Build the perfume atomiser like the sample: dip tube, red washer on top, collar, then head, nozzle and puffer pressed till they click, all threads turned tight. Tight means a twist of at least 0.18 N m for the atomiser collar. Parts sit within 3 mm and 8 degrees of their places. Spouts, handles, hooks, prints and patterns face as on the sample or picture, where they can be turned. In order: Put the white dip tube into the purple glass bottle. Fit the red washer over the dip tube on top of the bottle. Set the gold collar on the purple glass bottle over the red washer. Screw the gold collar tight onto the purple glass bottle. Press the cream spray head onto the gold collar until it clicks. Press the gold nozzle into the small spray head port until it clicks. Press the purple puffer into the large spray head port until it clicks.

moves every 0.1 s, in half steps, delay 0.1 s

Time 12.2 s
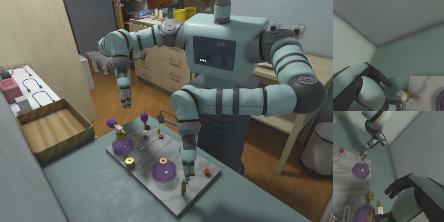C534 R462594403500600500507500400044t512511605i518567605m504568605e429571490 L508621346500600500493500600019t512483605i513439606m505463562e581568360

L502524501
L502516501500500500500
R504496502 L503508503
hold
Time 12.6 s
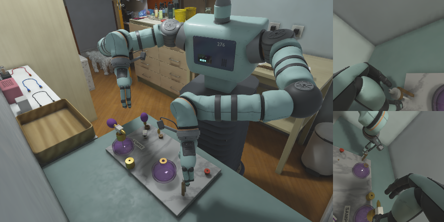C534 R462594403500600500507500400044t512511605i518567605m504568605e429571490 L508626346500600500493500600019t512483605i513439606m505463562e581571360

hold
R502498501
Lt500496500i500503500
Lt500494500i500506500
Lt500494500
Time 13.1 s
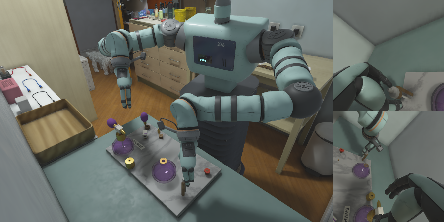C534 R462594403500600500507500400044t512511605i518567605m504568605e429571490 L508627346500600500493500600017t512481605i513440606m505463562e581572360

Lt500494500i500506500
Lt500495500i500506500
Lt500495500i500506500
Lt500498499i500503499
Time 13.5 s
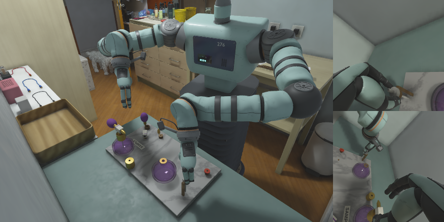C534 R462594403500600500507500400044t512511605i518567605m504568605e429571490 L508627346500600500493500600008t513475605i513446606m505463562e581572360

Lt501494498i501507498m500500499
Lt501490497i502510496m500500497
Lt501489496i502511496
Lt501489497m500500497
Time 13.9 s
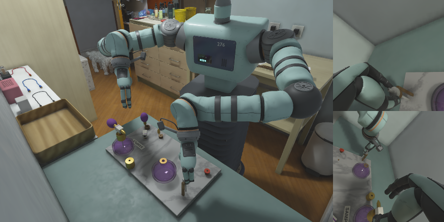C534 R462594403500600500507500400044t512511605i518567605m504568605e429571490 L509627346500600500493500600007t513475604i513448606m505463561e581572360

Lm500500497
Lt501490497
Lm500500497
hold
L502496501
L502488501m500500498
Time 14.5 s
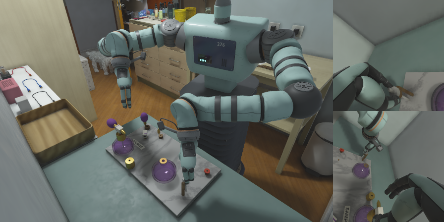C534 R462594403500600500507500400044t512511605i518567605m504568605e429571490 L509627346500600500493500600006t513474604i513448605m505463556e581572360

L502476501
L501460503
L501446503m500499498
L501438503
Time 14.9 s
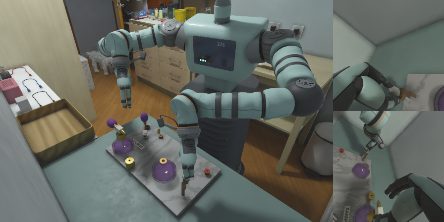C534 R462594403500600500507500400044t512511605i518567605m504568605e429571490 L508622346500600500493500600006t513474604i513448605m505463554e581569360

L498438505
L490444513500504500500
L482452520500510500500
L479464526500520500500
